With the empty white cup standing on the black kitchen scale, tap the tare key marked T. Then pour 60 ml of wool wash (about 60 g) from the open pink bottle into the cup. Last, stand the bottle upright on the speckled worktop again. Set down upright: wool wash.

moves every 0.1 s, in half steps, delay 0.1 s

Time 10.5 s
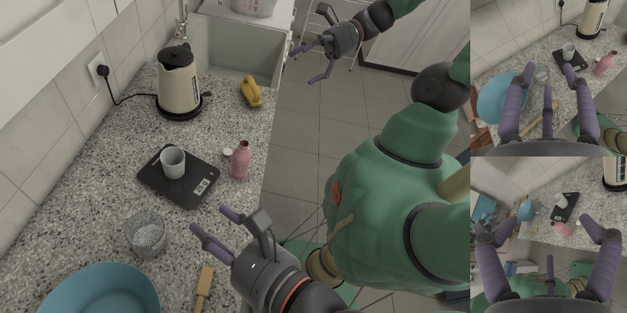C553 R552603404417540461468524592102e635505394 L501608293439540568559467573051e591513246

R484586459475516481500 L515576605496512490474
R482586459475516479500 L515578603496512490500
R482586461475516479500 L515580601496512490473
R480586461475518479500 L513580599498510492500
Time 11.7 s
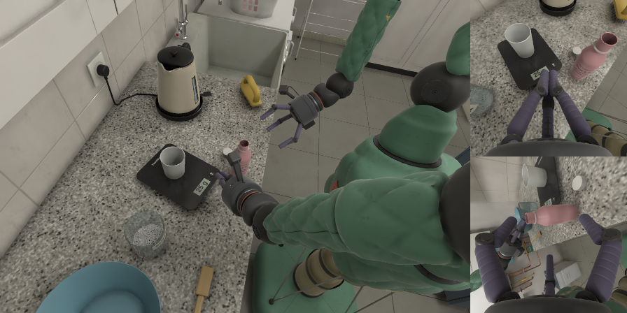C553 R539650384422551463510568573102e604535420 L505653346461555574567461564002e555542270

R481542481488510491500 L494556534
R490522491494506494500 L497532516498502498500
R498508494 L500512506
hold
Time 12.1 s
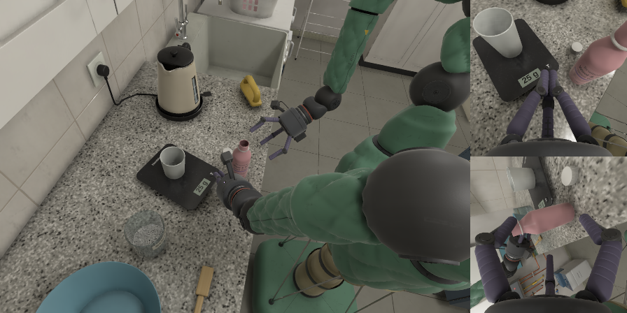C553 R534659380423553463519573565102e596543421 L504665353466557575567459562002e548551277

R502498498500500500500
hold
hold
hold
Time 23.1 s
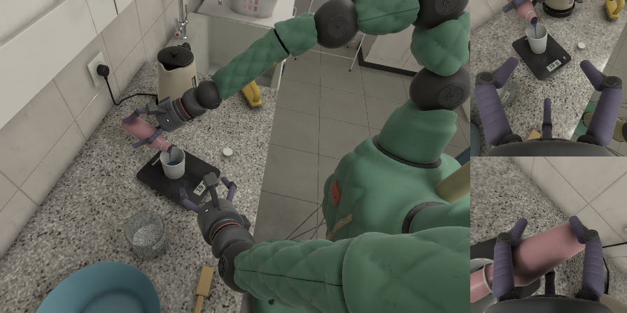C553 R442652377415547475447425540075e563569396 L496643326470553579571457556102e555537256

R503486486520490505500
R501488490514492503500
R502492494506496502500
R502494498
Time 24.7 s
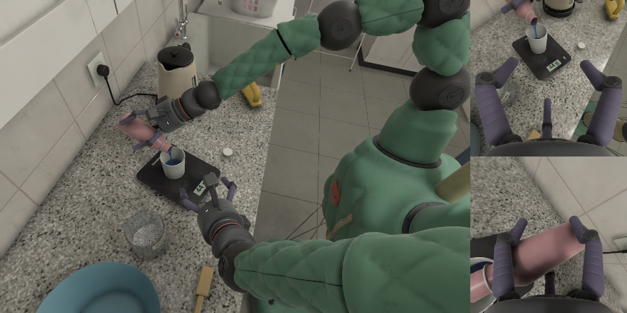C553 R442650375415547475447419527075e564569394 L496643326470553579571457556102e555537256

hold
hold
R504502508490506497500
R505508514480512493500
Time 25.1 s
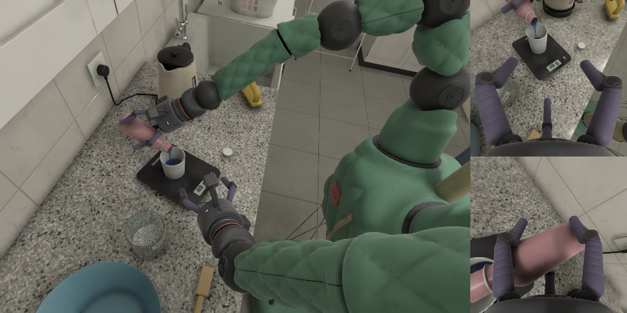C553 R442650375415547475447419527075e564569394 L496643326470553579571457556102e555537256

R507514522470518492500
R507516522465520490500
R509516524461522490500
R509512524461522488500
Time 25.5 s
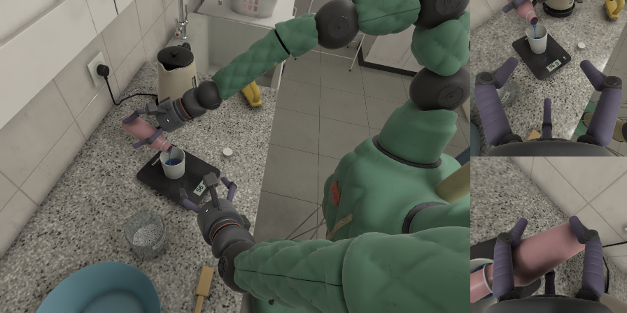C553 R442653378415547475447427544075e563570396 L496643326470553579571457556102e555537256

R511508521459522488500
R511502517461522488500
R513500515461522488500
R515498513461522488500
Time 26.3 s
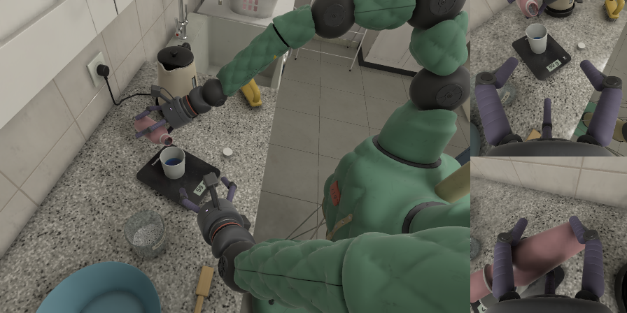C553 R446655384415547475457467584075e562566402 L496643326470553579571457556102e555537256

R565494523461520486500
R579494520459518486500
R593496515459518484500
R601496509459516484500
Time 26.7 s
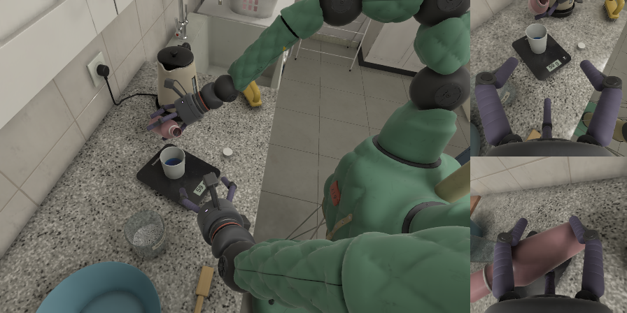C553 R456655388416548474466492594075e566560407 L496643326470553579571457556102e555537256

R610496504461516482500
R616496498461516482500
R620496492461518480500
R617498484461518480500
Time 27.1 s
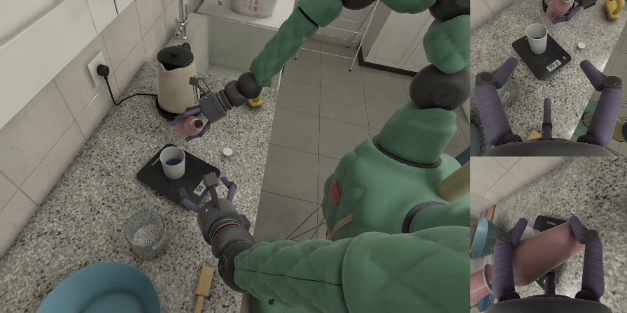C553 R475655390418550471477518596075e575553411 L496643326470553579571457556102e555537256

R615500478461516480500
R611504472463516480500 L502498500
R600508467463518480500
R592512463463520480500
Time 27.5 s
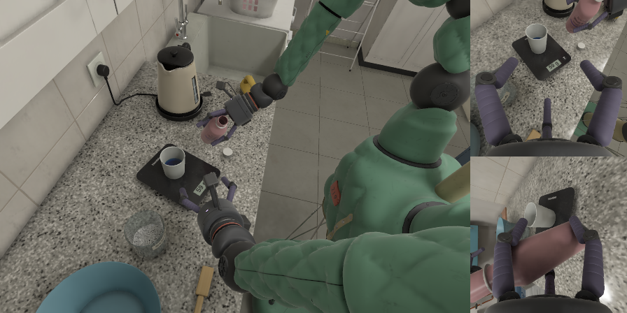C553 R495655387421552467490542590075e583546414 L496643326470553579571457556102e555537256

R578518460463520480500
R568524457463520482500
R556534453465520482500
R546546452467520484500
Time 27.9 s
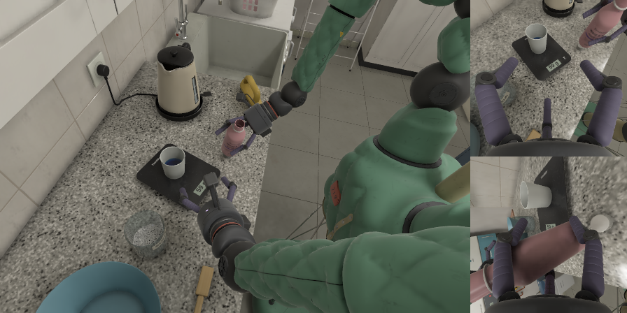C553 R509658380423554465507561579075e586545414 L496644326470553579571457556102e555537256

R532554458477516489500
R518558467488510495500
R509548480
R505536490
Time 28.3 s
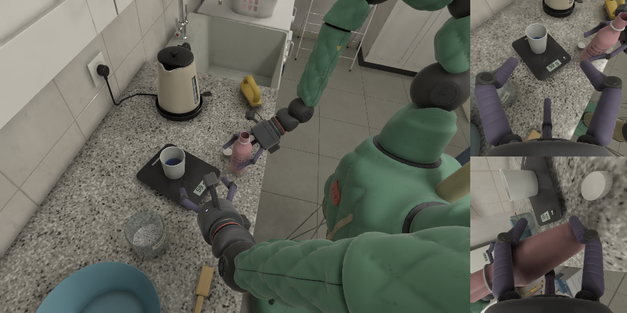C553 R515668372424554464520572567075e583552413 L496644326470553579571457556102e555537256

R504520496500500500500
R504512498500500500526
R502504500
hold
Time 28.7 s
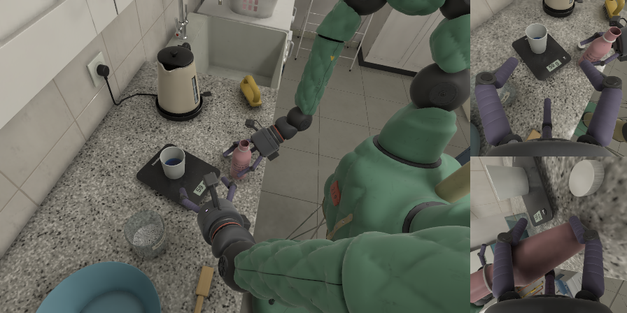C553 R515673371423554465520572566075e580557413 L496644326470553579571457556102e555537256

hold
hold
hold
hold
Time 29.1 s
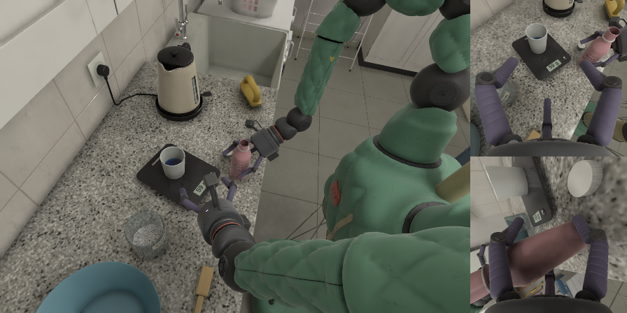C553 R515674371423554465520572566093e580558413 L496644326470553579571457556102e555537256

hold
R504496500
R512490503
R525480511
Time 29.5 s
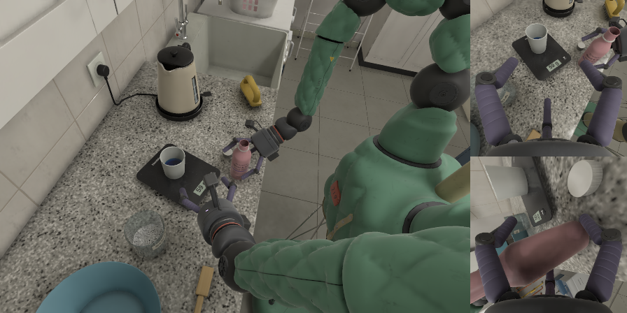C553 R515674371423554465520572566102e580558413 L496644326470553579571457556102e555537256

R545464520
R562448529
R574434536
R578426538
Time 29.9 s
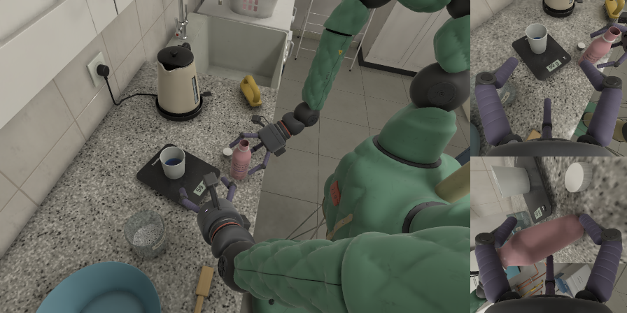C553 R522669374424554465520572566102e586553416 L496644326470553579571457556102e555537256

R578424536
R572428532
R557442525
R539458518
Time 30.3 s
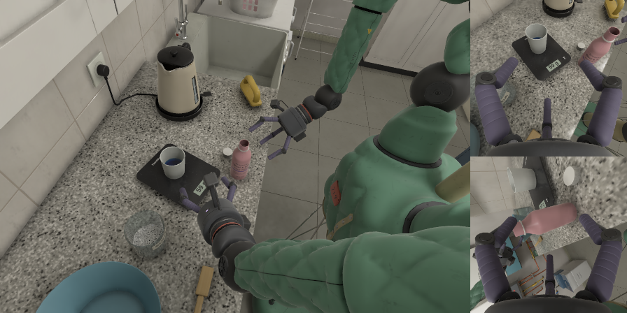C553 R535656380423554465520572566102e599539418 L496644326470553579571457556102e555537256

R521476511
R508488506
hold
hold
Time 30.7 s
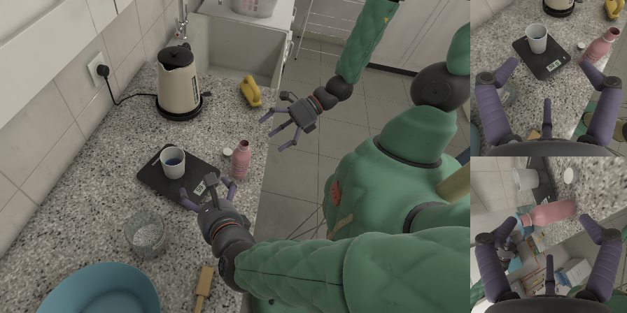C553 R540651383424554465520572566102e605534419 L496644326470553579571457556102e555537256

hold
hold
hold
hold
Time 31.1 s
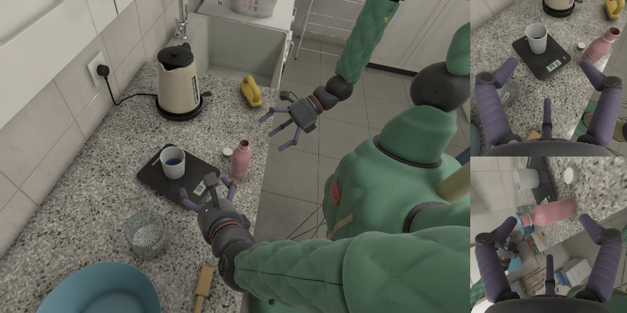C553 R540651383424554465520572566102e605534419 L496644326470553579571457556102e555537256

hold
hold
hold
hold
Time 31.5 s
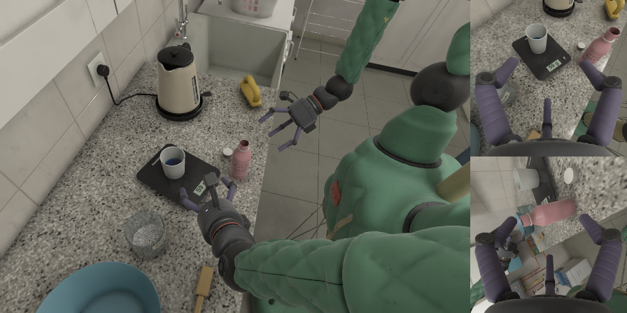C553 R540651383424554465520572566102e605534419 L496644326470553579571457556102e555537256

hold
hold
hold
hold
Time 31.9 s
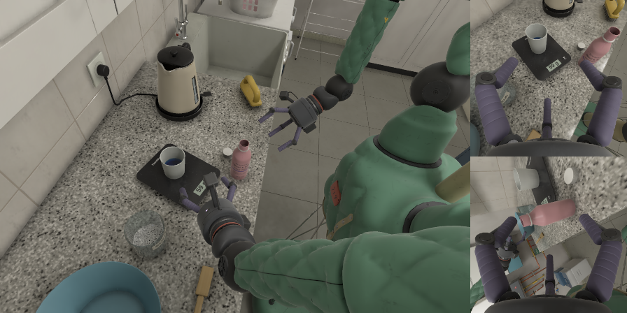C553 R540651383424554465520572566102e605534419 L496644326470553579571457556102e555537256

hold
hold
hold
hold
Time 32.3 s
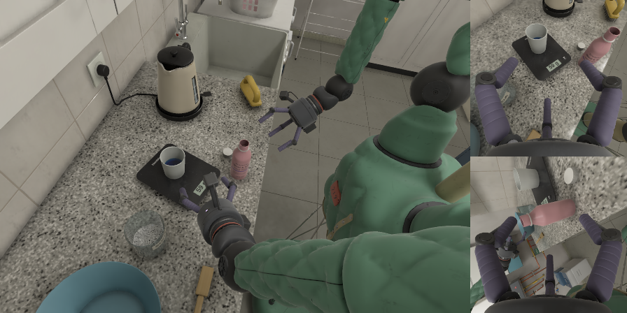C553 R540651383424554465520572566102e605534419 L496644326470553579571457556102e555537256

done
